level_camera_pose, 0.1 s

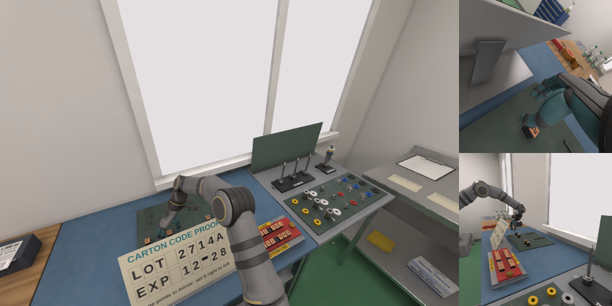R -236 642 420, 7 100 -2, -73 4 -68, 37, tips 13 15 104, 18 64 105, 4 64 105. Base. Head -26 31. Camera 742, 0 52 85, 100 0 0
R441661355507600498427504432037t500500500i500500500m500500500 B500500500 E500500

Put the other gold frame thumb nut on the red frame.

R424667346503600499437501422037t500501500
